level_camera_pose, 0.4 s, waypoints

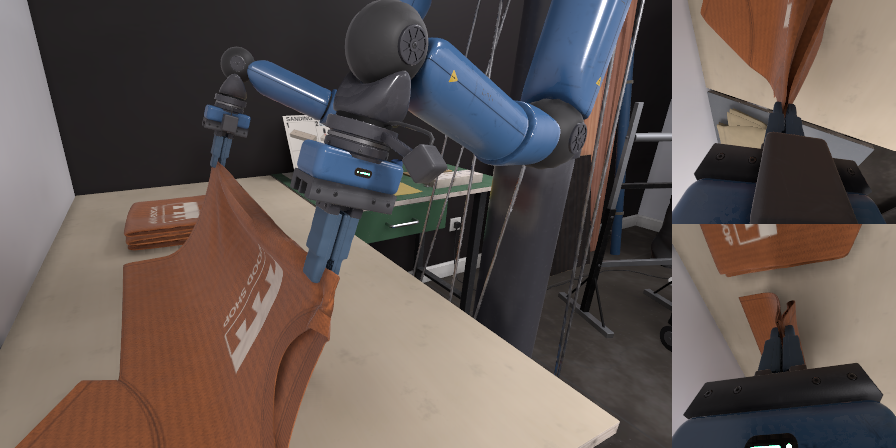R -278 184 901, -27 96 -13, 86 30 42, 7. L -15 184 360, -27 95 -13, 86 30 42, 6. Base. Camera 1214, 0 35 94, 100 0 0
R431546475473596487586530542007 L496546340473595487586530542006 B500500500

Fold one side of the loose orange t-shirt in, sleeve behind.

R427541473471595486585532541007 L492541338472595487586531542007
